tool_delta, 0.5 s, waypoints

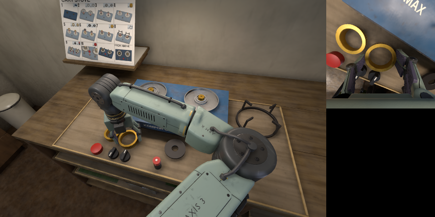R -177 519 326, 0 100 0, 97 0 23, 75. Base. Camera 554, -6 74 67, 100 8 0

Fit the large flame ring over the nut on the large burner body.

R522516425500500506489 B500500500
